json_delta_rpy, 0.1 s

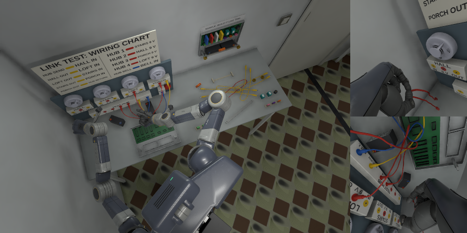R 563 -249 242, 99 17 0, -5 25 -97, 16, tips 15 25 124, 15 69 125, 6 43 74, -10 40 66, -22 39 59. L 724 17 313, 31 -3 -95, -83 -49 -26, 0, tips 17 -39 107, 19 -52 108, 6 -45 62, -10 -43 56, -22 -42 51. Base. Camera 50 -27 1474, 25 -26 -93, -77 -63 -3

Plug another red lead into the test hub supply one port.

{"left": {"position": {"x": -11.7, "y": -10.0, "z": 5.9}, "rotation": {"roll": 0.7, "pitch": 4.5, "yaw": -3.6}, "grip": 0.01}}
